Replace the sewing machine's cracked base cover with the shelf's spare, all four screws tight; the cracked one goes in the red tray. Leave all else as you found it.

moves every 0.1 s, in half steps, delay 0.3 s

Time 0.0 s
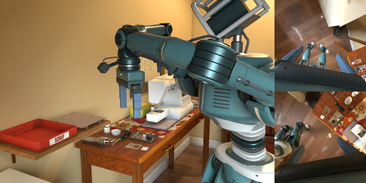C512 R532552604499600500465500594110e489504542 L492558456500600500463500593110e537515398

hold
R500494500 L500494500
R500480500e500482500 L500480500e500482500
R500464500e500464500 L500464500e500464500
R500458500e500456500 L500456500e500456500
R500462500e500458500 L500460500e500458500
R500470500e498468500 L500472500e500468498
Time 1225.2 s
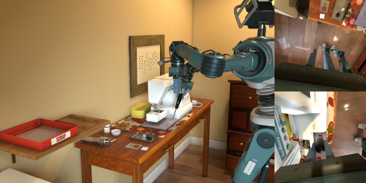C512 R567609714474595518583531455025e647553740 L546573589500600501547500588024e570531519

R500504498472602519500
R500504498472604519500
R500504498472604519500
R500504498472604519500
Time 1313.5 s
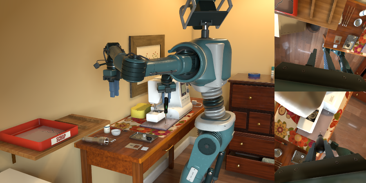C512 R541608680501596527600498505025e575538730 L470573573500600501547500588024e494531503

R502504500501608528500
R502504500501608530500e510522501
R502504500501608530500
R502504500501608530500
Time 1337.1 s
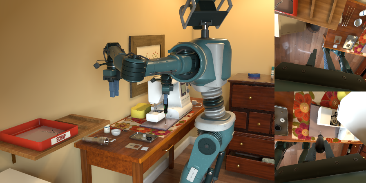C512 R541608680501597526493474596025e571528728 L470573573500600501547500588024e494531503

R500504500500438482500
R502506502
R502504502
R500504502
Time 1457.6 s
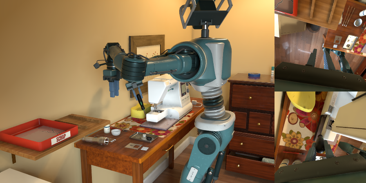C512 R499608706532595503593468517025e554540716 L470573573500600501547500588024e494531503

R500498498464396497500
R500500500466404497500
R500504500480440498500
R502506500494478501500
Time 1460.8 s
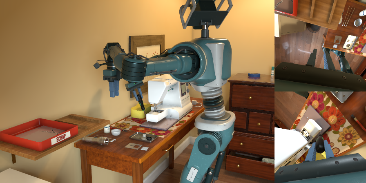C512 R499609705532595503409531474025e554539716 L470573573500600501547500588024e494531503

R500506502536604503500
R502506502536604503500
R502504504534598503500
R502500502520562502500
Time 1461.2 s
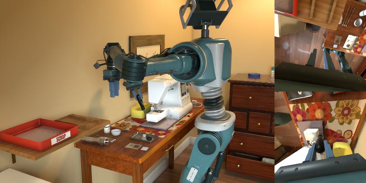C512 R499609705532595502420526554025e553538716 L470573573500600501547500588024e494531503

R502498502506516499500
R502498500488460499500
R502498500472418497500
R500498500466398497500
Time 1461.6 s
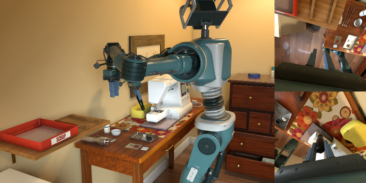C512 R499609706531595502461511591025e553537716 L470573573500600501547500588024e494531503

R502498498466396497500
R502498498466396497500
R500500500466396497500
R500500500466396497500
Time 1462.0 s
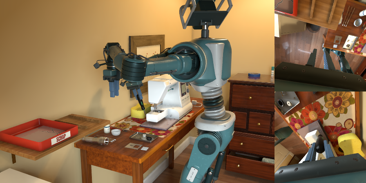C512 R499608706531595502417526549025e554538717 L470573573500600501547500588024e494531503

R500498500464396497500
R502498502464396497500
R502500502466396497500
R500500502466396497500
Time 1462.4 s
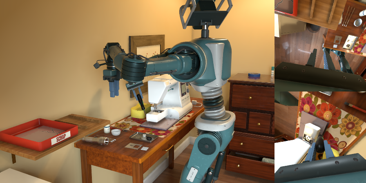C512 R500608705532595503410531469025e554539717 L470573573500600501547500588024e494531503

R500498502464396497500
R500500502464396497500
R500500502464396497500
R500500500464396497500
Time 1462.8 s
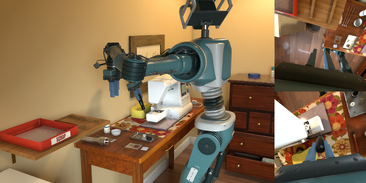C512 R500608706532595503452519414025e554539717 L470573573500600501547500588024e494531503

R498500500466396497500
R498500502466396497500
R498500502464396497500
R498500500464396497500
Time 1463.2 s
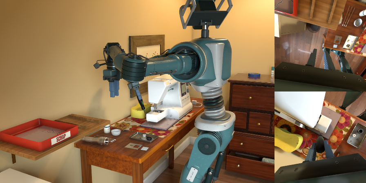C512 R500608706532595502528493404025e554540717 L470573573500600501547500588024e494531503

R498500500464398497500
R498500500464396497500e498494498
R498500500466396497500
R498498500466396497500
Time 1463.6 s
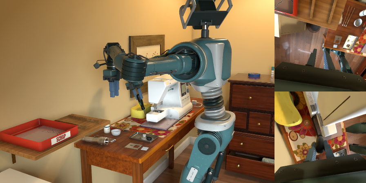C512 R499608706532595502590471466025e554541717 L470573573500600501547500588024e494531503

R498500498464396497500
R498500498464396497500
R500500498466396497500
R500500498466396497500
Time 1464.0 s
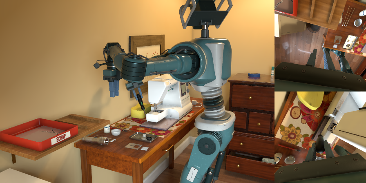C512 R499608706532595503588470537025e554540716 L470573573500600501547500588024e494531503

R500500498466404497500
R500504498478440498500
R502506500494478501500
R502506500500496500500
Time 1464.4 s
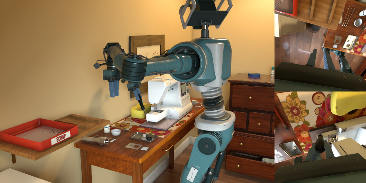C512 R499608706532595503524489596025e554541716 L470573573500600501547500588024e494531503

hold
hold
hold
R502504502514544503500
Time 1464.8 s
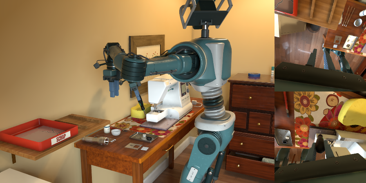C512 R499609706532595502506495600025e554541716 L470573573500600501547500588024e494531503

R502504502530588503500
R500506502536604503500
R502504502536606503500
R502504502536606503500
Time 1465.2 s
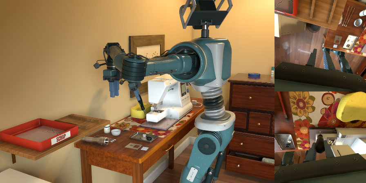C512 R499609706532595502528488595025e554541716 L470573573500600501547500588024e494531503

R504504502537606505500
R504504502536604503500
R502504502534604503500
R502504502536606503500e502494502
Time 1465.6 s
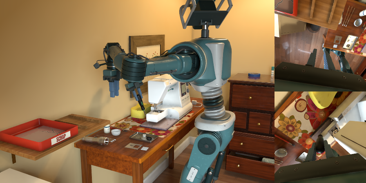C512 R499609706532595503589469533025e554541716 L470573573500600501547500588024e494531503

R504504500536606503500
R504504500536606503500
R504504500536606503500
R504504500536604503500
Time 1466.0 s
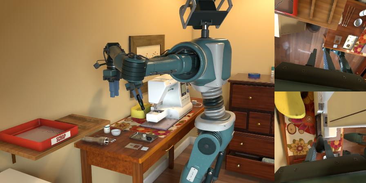C512 R499609706532595502588471462025e554541716 L470573573500600501547500588024e494531503

R502504500536604503500
R502506500536606503500
R502506500536606503500
R502504500536606503500
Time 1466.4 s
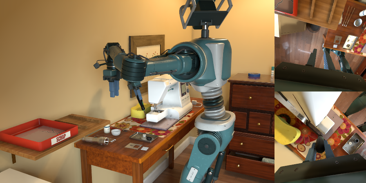C512 R500609706532595503525494403025e554540717 L470573573500600501547500588024e494531503

R502506500536604503500
R502506500536604503500e500492500
R502506500536606503500
R500506500536606503500
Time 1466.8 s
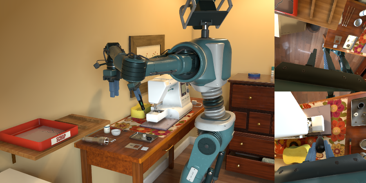C512 R500609705532595502449519416025e554540717 L470573573500600501547500588024e494531503

R500506500536606503500
R500506502536604503500
R500506502534604503500
R500506502536606503500
